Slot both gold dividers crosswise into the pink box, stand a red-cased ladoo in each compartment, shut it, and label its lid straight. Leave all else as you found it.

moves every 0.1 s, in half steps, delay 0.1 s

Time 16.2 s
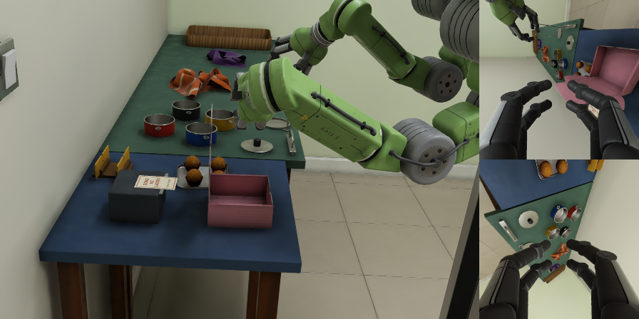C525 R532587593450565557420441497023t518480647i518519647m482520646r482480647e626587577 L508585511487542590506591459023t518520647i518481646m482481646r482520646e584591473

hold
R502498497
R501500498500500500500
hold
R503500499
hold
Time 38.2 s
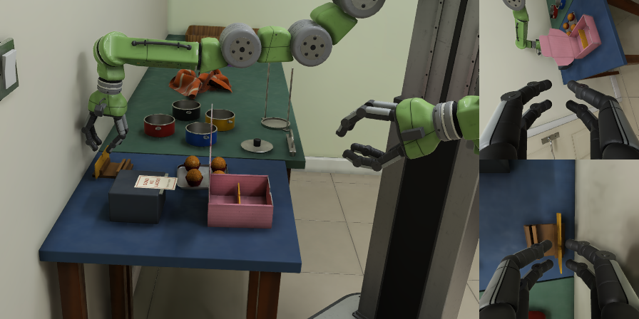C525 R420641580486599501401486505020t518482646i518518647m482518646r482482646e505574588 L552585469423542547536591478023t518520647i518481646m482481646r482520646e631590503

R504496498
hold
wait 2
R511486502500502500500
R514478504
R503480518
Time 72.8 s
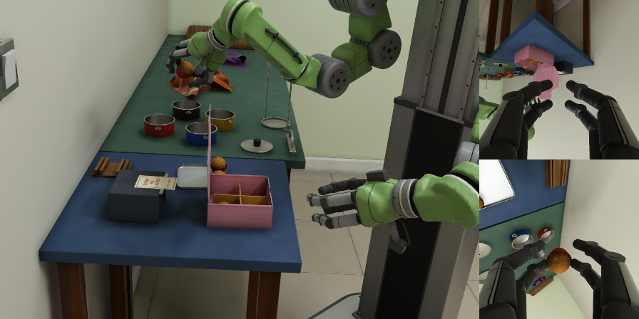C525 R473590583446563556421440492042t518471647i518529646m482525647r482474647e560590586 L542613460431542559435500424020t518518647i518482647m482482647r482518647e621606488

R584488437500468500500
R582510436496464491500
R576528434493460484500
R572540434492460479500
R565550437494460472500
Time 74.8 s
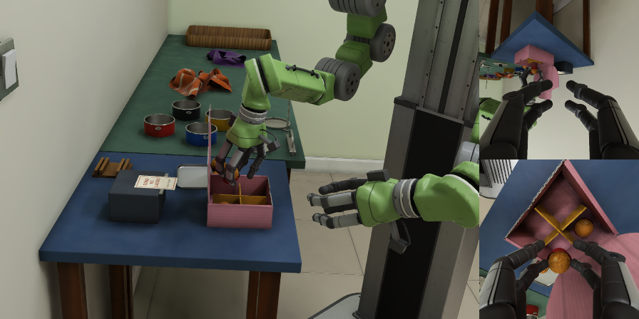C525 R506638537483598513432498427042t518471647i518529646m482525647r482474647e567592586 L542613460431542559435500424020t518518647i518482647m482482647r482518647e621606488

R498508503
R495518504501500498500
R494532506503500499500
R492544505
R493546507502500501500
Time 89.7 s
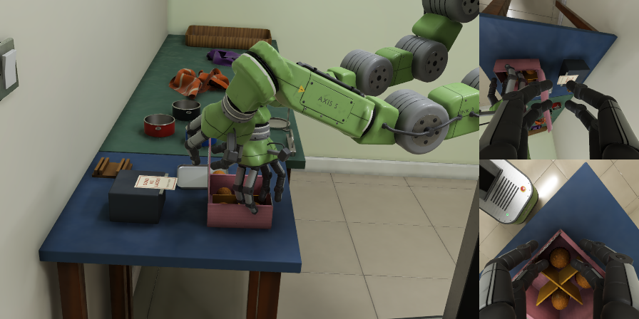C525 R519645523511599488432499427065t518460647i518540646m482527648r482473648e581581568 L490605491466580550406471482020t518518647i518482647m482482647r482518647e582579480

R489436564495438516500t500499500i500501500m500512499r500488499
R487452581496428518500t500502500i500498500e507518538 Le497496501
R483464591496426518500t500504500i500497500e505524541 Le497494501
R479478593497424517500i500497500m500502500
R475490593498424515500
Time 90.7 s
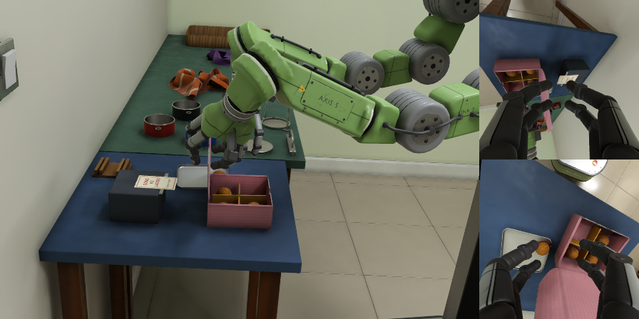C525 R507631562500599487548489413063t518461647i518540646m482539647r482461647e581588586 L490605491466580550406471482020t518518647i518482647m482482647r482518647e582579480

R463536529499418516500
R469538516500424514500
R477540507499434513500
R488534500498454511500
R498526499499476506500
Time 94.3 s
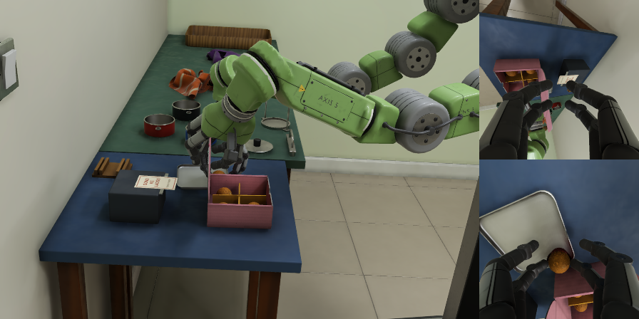C525 R496652569496599485597500476062t518461647i518540646m482525647r482474647e576595589 L490605491466580550406471482020t518518647i518482647m482482647r482518647e582579480

Rm500492498r500506499
Rr500507498
R503490499m500492498r500508498
R504478500501502498500
R514458504506508499500
R528444508510516499500
R545440500514534504500
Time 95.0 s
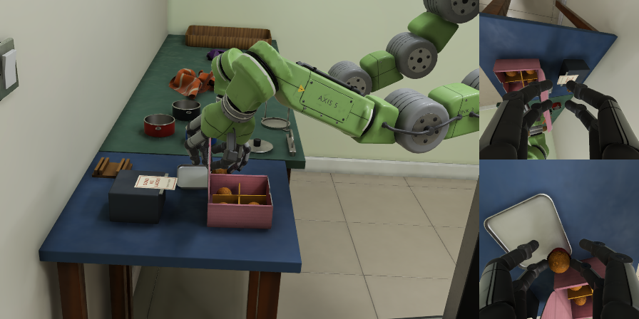C525 R497648569496599486596500473062t518461647i518540646m482525647r482474647e576595589 L489605491466580550406471482020t518518647i518482647m482482647r482518647e582579480

R553440483514550508500
R552444459509558508500
R545450436505556503500
R543464420506540490500e499470457
R541480415508520479500e481456451 Le497502501
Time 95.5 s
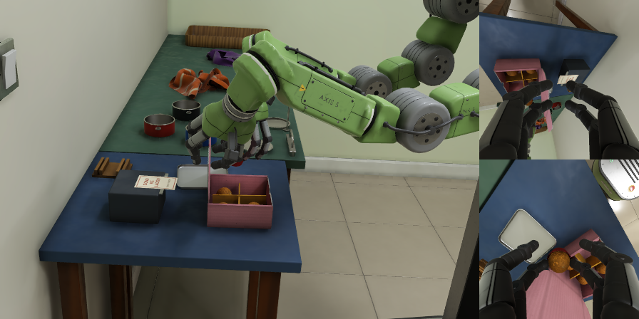C525 R510633560489599500575509434062t518461647i518540646m482525647r482474647e587596583 L490605491466580550406471482020t518518647i518482647m482482647r482518647e582579480

R539498423510506473500e472454450
R535512437511500474500e475454456 Le497502501
R525518464508500484500e481470469
R514518485503502492500e490488486
R508512498e493498496
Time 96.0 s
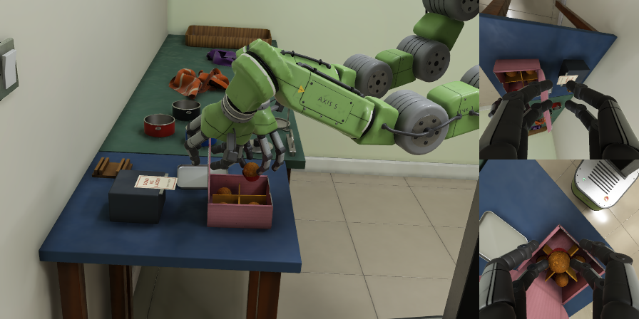C525 R518634545508599509572501431062t518461647i518540646m482525647r482474647e582586572 L489605490466580550406471482020t518518647i518482647m482482647r482518647e582579480

R503502502500500500500
hold
hold
R502504501498500499500
R503514502498500496500
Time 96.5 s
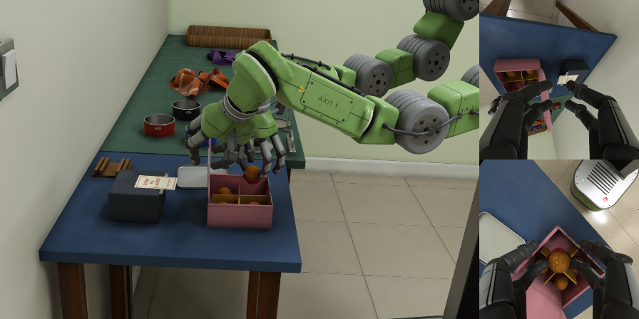C525 R518636544508599509572500430062t518461647i518540646m482525647r482474647e582586572 L490605491466580550406471482020t518518647i518482647m482482647r482518647e582579480

R504532505
R505544508500498496500
R505544508
R506538506500500500500
R507528504
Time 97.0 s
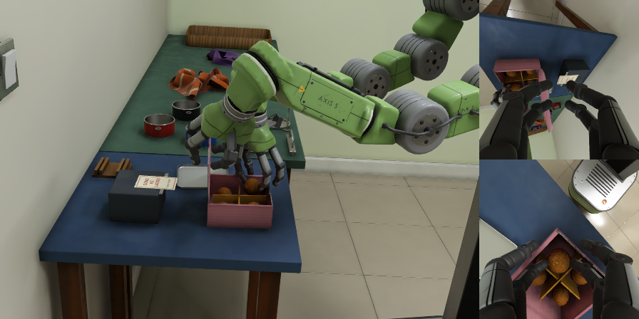C525 R519645545512599509572497431062t518461647i518540646m482525647r482474647e581588572 L490605491466580550406471482020t518518647i518482647m482482647r482518647e582579480

R507522504
R505514503
R503508502
R502504504
Rm500495499r500505499
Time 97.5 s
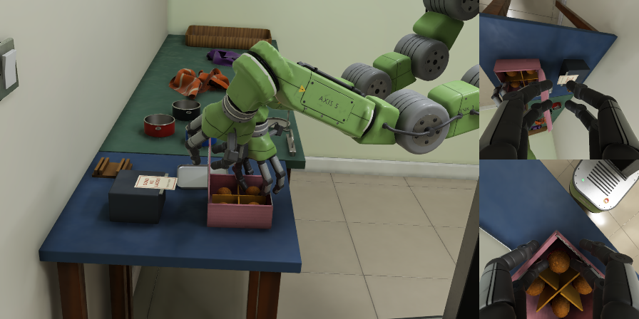C525 R519650546511599509572498431062t518461647i518540646m482525647r482475647e583591573 L490605491466580550406471482020t518518647i518482647m482482647r482518647e582579480

Rm500492498
hold
hold
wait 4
R502502504499502497500m500498499r500503499 L505498522
Rm500499500r500501500 L507498542500498500500
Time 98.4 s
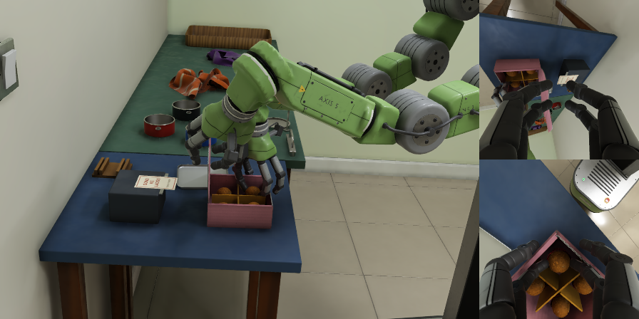C525 R519650546511599509572498431062t518461647i518540646m482525647r482474647e583592573 L490605491466580550406471482020t518518647i518482647m482482647r482518647e582579480

R502492504t500499500i500501500m500501500r500499500 L508498552
R501478503t500498500i500502500m500501500r500498500 L505496548500498500500
R496452502496498502500t500497500i500503500m500502500r500497500 L504498531
R494432506491496506500t500497500i500504500m500503500r500496500 L504496512
R491432525481492516500t500497500m500507499r500492499
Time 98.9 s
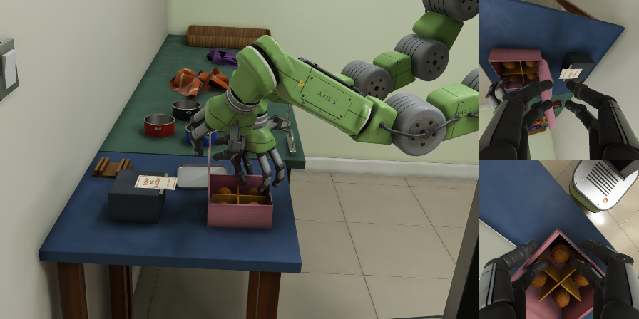C525 R519645546511599508572498431065t518459647i518541646m482527648r482473647e582590573 L491605501465580549406471480020t518518647i518482647m482482647r482518647e583582485

R488444549470488526500t500499500i500501500m500511499r500488499
R484456568464486532500t500502500i500498500m500510499r500490499
R478460573464484532500t500504500i500497500r500494500
R472464572465482533500i500496500
R466466566467480534500
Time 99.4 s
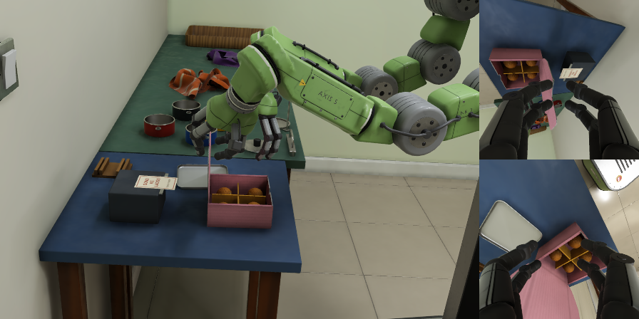C525 R513630559486597479581499441066t518460647i518542646m482538647r482461647e591597586 L491604501465580550406471480020t518518647i518482647m482482647r482518647e583582485

R458468559469474535500
R451468548469470535500
R446470534469466535500
R444472522470464533500
R447476509470468529500
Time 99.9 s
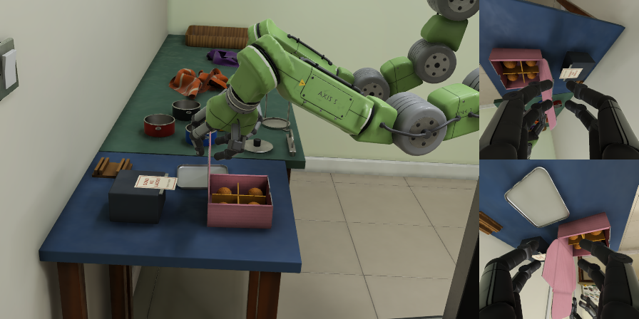C525 R500622571469579447592512463062t518461647i518540646m482539646r482461647e592601599 L491605501465580550406471480020t518518647i518482647m482482647r482518647e583582485

R454480502472476522500
R468484499478484517500
R480486497485490512500
R492492497
hold
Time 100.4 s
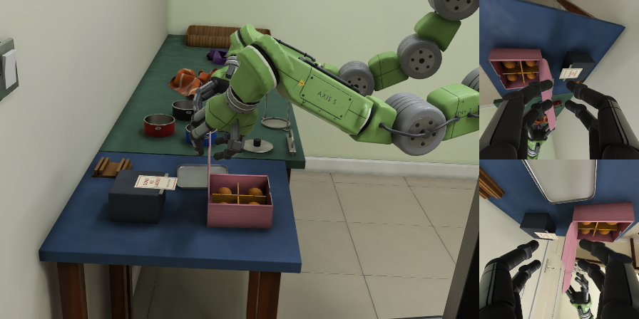C525 R490617571468561428595521476062t518461647i518539646m482539646r482460647e584599605 L491605501465580549406471480020t518518647i518482647m482482647r482518647e583583485

hold
hold
R501500494500502500500t500503500i500497500m500497500r500503500 L501510506t500502500i500498500m500498500r500502500
R501504487t500508500i500492500m500492500r500508500 L500522512498498499500
R503516473t500512500i500488500m500488500r500512500 L500534519
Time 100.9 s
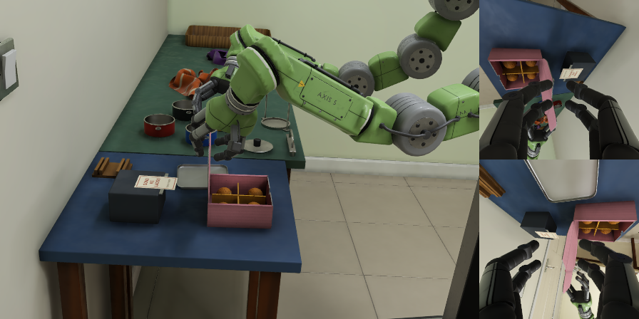C525 R490617570467561428595521475060t518462647i518538646m482538646r482462647e584599605 L491606502465580549406471480022t518519647i518481647m482481647r482518647e584583485

R503526464t500512500i500488500m500488500r500512500 L501538524
R502532459t500512500i500488500m500488500r500512500 L503540525
R504532460t500502499i500497499m500497499r500503499 L501534524
R503524469t500506498i500491498m500491498r500510497 L503526518
R504516479t500503500i500497500m500496500r500504500 L503518511
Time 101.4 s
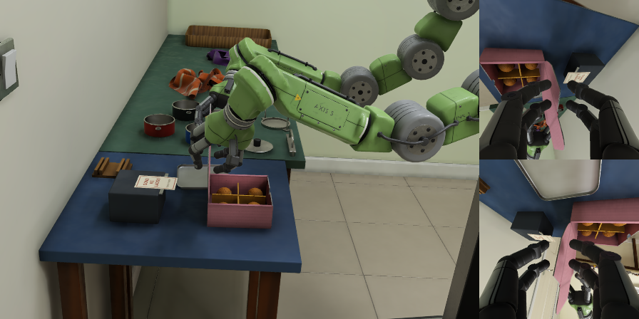C525 R490625561468561428595521475031t518477646i518524646m482524646r482476646e586601601 L490616508465580549406472480024t518520647i518480647m482480647r482520647e585587489

R504506490t500503500i500496500m500496500r500504500
Rt500507498i500491497m500491497r500510497 L503500502
Rt500499500i500500501m500500501r500501500
Rt500504500i500494499m500494499r500506499
Rt500497502i500504502m500505502r500495502
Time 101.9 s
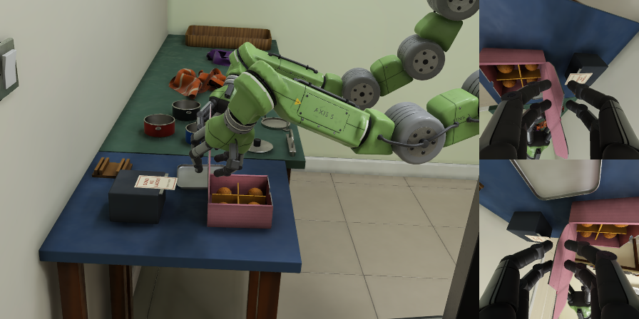C525 R490626559467561428595521475019t518482645i518517645m482516645r482484645e587602600 L491618509465580549406472480024t518520647i518480647m482480647r482520647e586589490

Rm500503501
hold
L504496498
hold
L503498499
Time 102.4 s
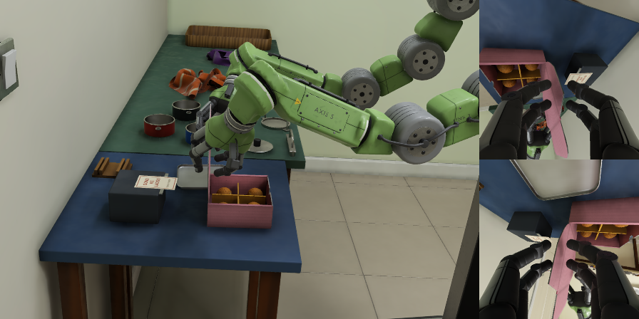C525 R490626559467561428595521475023t518481647i518520646m482519646r482481646e587602600 L491617509465580549406472480024t518520647i518480647m482480647r482520647e586589490

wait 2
R503498499498502499500t500505500i500496500m500495500r500504500 L502498501501500498500t500495500i500506500m500505500r500495500
hold
R504498500498504499500t500505500i500496500r500504500 L504498500501496498500t500495500i500506500m500505500r500495500
R507498500500510500500t500505500i500496500m500495500r500504500 L509498501501490498500t500495500i500506500m500506500r500495500
R513500499500522500500t500505500i500496500m500495500r500504500 L512498503500480496500t500495500i500506500m500506500r500495500
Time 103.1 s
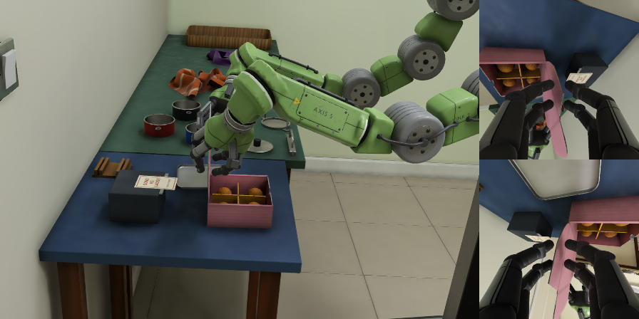C525 R490626559467561428594520473015t518485647i518516646m482515646r482484646e587602600 L491618509466580549406473479014t518515647i518485647m482484647r482515647e586588490

R519500496498534499500t500505500i500496500m500495500r500504500 L518498504503468492500t500495500i500506500m500506500r500495500
R526500493497542498500t500505500i500496500m500495500r500504500 L525498506505458492500t500495500i500506500m500506500r500495500
R529500492496546500500t500500499i500496500m500495500r500504500e572542483 L526500507508454491500t500499500i500506500m500501500r500495500
R528502489493548503500t500500499i500496500m500500499r500504500 L527502510510454492500t500500499r500495500
R526504488492548505500i500496500m500501499r500504500 L527502510512454496500t500495498i500505497m500507497r500496498
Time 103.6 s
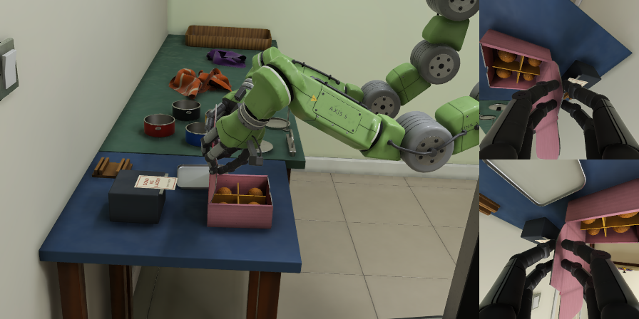C525 R493626559449560438584519449005t518490647i518512646m482510647r482489646e602610597 L494617509458581541414479454002t518510647i518492647m482490648r482509647e593595493

R526504485490548505500i500495500r500504500 L526504511515454498500t500487495i500513493m500516493r500488494
R527504484489548507500t500501499r500504500 L527506514517454499500t500481492i500520488m500524488r500481489
R525506483487548506500t500507497i500493496m500492497r500508496 L525506516521454501500t500481491i500522487m500525487r500479488
R523508482486548508500t500513494i500486491m500483492r500516491 L524506515522456502500t500483491i500523486
R519508481483546508500t500517492i500480487m500477488r500523486 L521506515523458505500
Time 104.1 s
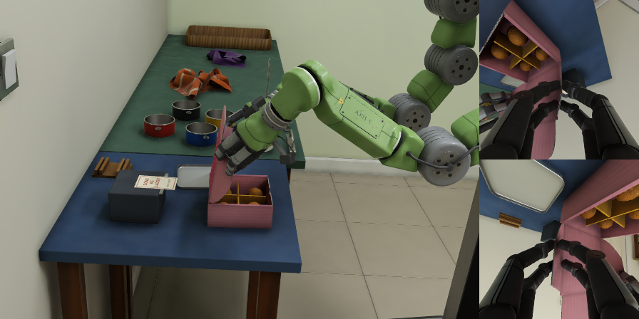C525 R500627556423553464550515415000t518489646i518505646m482509646r482493647e620617594 L501619512445578530443491418000t519508646i518496646m482493646r482505646e605604497

R517506480483544508500i500481489 L518506516525458506500
R514508478482544510500 L515508517528460508500
R512508477481544512500m500480490 L515508517529460511500i500522487r500479488
R513508480482540514500 L518510516524462515500
R513512482485534521500 L521514515517468522500
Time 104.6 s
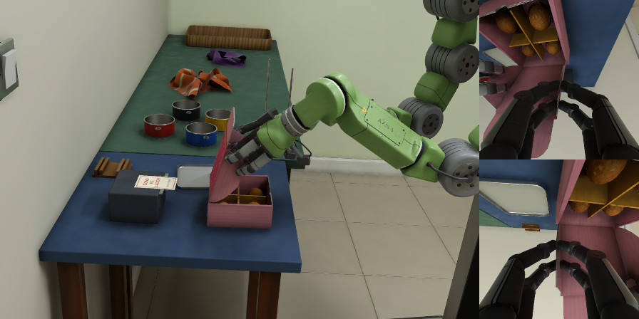C525 R503629552411544489515505401000t518492645i518504644m482506645r482494645e626619593 L505620515432569524474508404000t519508646i518496646m482493646r482505645e618611500

R518518490490518531500 L527522510510484532500
R521524497496504540500 L535530505502500542500
R520526503502492542500 L535532501495510542500
R517524503506488536500 L527528498491512537500
R511518502507488526500 L518522497491510525500
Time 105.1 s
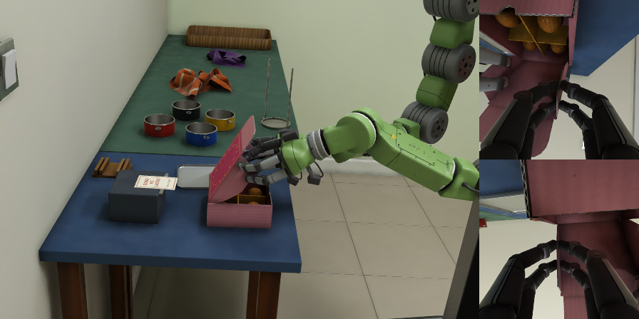C525 R507633551401516501498496400000t519492645i518504644m482506645r482494645e632622595 L511625517412544519486513402000t519507646i518495646m482493647r482505645e640619500

R506510501507492516500 L510514499492506516500
R504504500 L504506500
hold
Rt500513494m500481489 L502500501499502502500
hold
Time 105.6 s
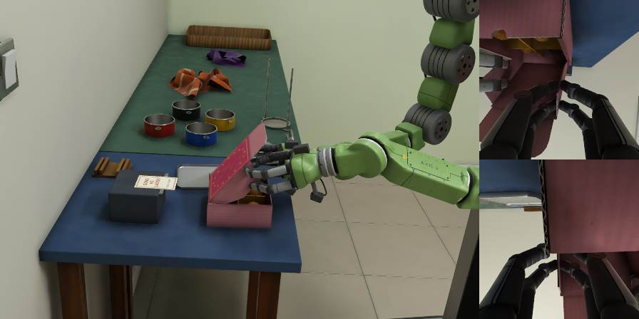C525 R509636551400503496504500400000t519492645i518504644m482506645r482493646e634623597 L514628517408534521480507402000t519507646i518495646m482493647r482505645e647621500

Lt500485493i500524486r500480489
L499498502t500489495i500519490m500518491r500484492
Lt500496498i500507497m500506497r500494497
Lt500501500i500499500m500499500r500501500
Lt500501500i500499500m500499500
Lt500502500i500498500m500498500r500501500
Lt500502500i500498500m500498500r500501500
Lt500506500i500493500m500493500r500506500
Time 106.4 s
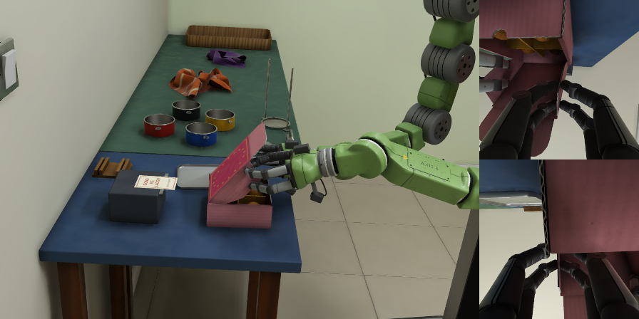C525 R509636551400503496504500400000t519492645i518504644m482506645r482493646e634623597 L514628517408534521480507402001t519510646i518493647m482491647r482508646e647621500

L509496501t500513500i500487500m500488500r500514500
Rt500512494i500481490r500524486 L523490500t500513500i500488500r500516500
L546482498501496498500t500506501i500491500r500510501
L564474500504492493500r500503501
L567462506513482482500
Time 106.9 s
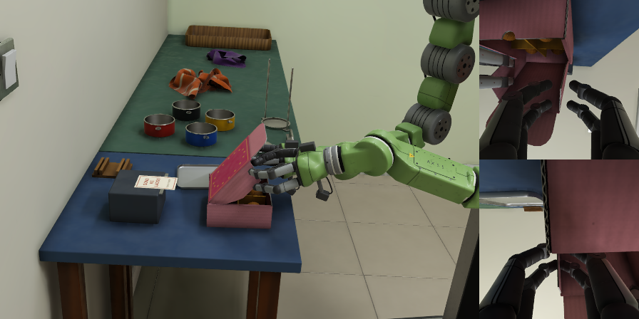C525 R509636551400503496504500400000t519492645i518504645m482506645r482494645e634623597 L519626517408534521480507402027t519523646i518481647m482480647r482522646e652621499

L559452511521470471500
Rt500507497i500488494m500487493r500517491 L546444512526462466500
L534442514528458466500
L520440517531456465500
Rt500509496i500485493m500484491r500519490 L507440519536456466500
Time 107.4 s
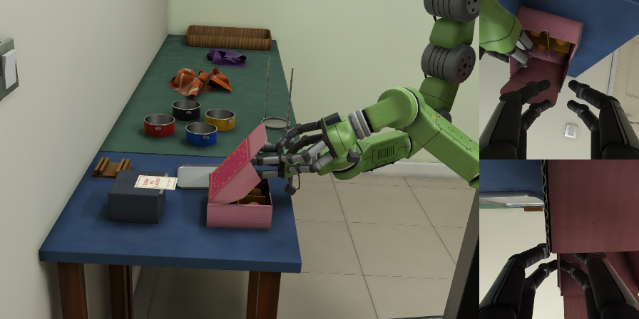C525 R509636551400503496504500400000t519492645i518505645m482506645r482494646e634623596 L533615519415553505510526404027t519522647i518479647m482479647r482522647e652617499

Rt500511495i500483491m500481489r500521488 L490438520541456469500
Rt500512494i500481490m500479488r500524486 L475438522545454474500e387454538
Rt500510496i500484492m500483490r500520489 L459442524545452476500
Rt500507497i500488494m500486492r500517491 L446450525547452478500
Rt500509497i500486493m500484491r500519490 L435462525544454475500
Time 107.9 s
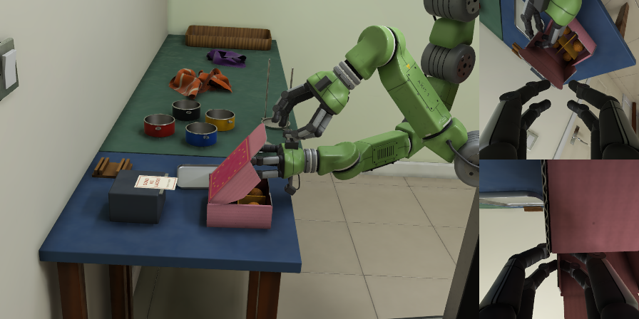C525 R509636551400503496504500400000t519492645i518504645m482506645r482494645e634623596 L529600524432573497555549432027t519522647i518479647m482479647r482522647e626606507

Rt500511495i500483491m500481489r500521488 L428476525538454474500
Rt500512494i500481490m500479488r500524486 L430494525528454470500
Rt500510496i500484492m500482490r500520489 L439510526523456467500
Rt500507497i500488494m500486492r500517491 L453524522519458469500
Ri500487494m500484492r500518491 L468532518519464474500
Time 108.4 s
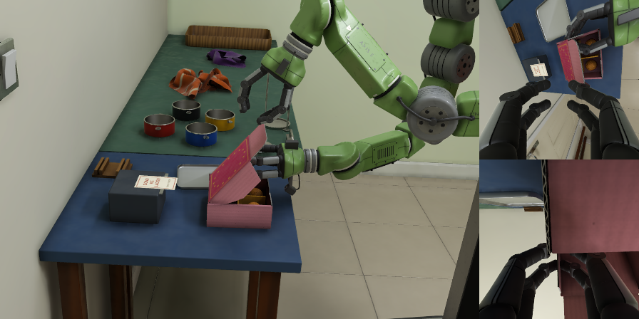C525 R509636551400503496504500400000t519492645i518505645m482506645r482494645e634623597 L512597531454589497587544477027t519522647i518479647m482479647r482522647e601585514

Rt500509496i500484492m500482490r500520489 L487532513513474482500
Rt500511494i500482490m500480488r500522487 L502528508509484489500
Rt500512494i500481489m500479487r500523486 L517528503507494493500
Rt500509496i500484492m500482490r500520489 L526528500504498493500
Rt500506497i500488494m500485492r500516491 L529532499501500491500
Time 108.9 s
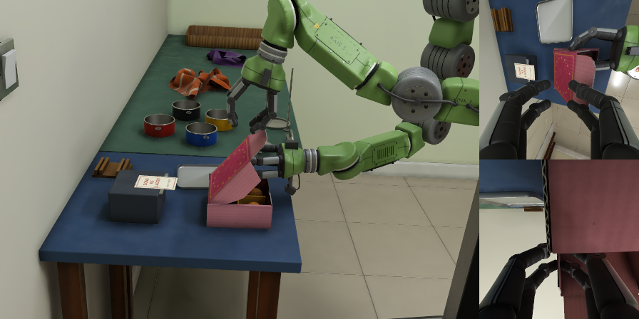C525 R509636551400503496504500400000t519492645i518505645m482506645r482494645e634623597 L508604534470595499595530500027t519522647i518479647m482479647r482522647e595578515

L523536500500500486500
Rt500508497i500486494m500484492r500518491 L512542500501500479500
Rt500510496i500484492m500482490r500520489 L502542501502500478500
Rt500511495i500482490m500480489r500522488 L498534499500500481500
Rt500509495i500484491m500482490r500520489 L498522499500500486500
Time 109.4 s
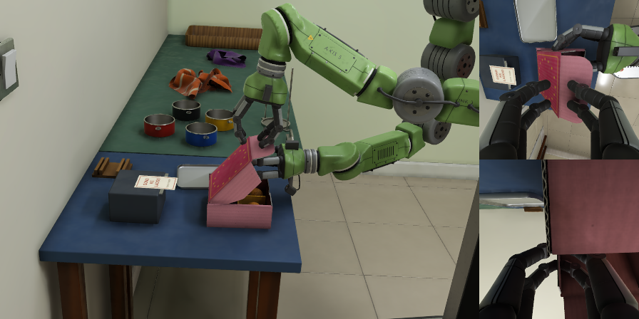C525 R509636551400503496504500400000t519492646i518505645m482506645r482494645e634623597 L513614534484599500599516501026t519520646i518479647m482479647r482521647e594578515

Rt500507497i500488494m500486493r500517492
L503504499
hold
L503502499
Rt500505498i500491496m500489495r500513494 L503502499500500500500
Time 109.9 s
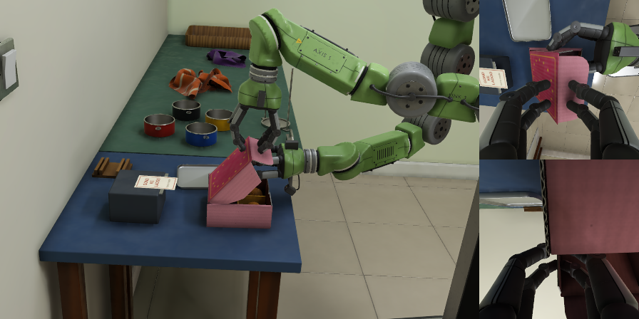C525 R509636551400503496504500400000t519492646i518505645m482506645r482494645e634623597 L513617534491600499600509501027t519521647i518479647m482479647r482520646e591576515

Rt500502499i500497498m500496498r500504498 L505508496500500496500
R500496500502498501500t500499500i500501500m500501500r500499500 L509512494501500491500r500502501
Ri500501500m500501500 L508510495503500492500
Rt500498500i500501500m500501500r500498500 Lr500503502
Rt500497500i500502500m500502500r500498500 L503500499500500500500
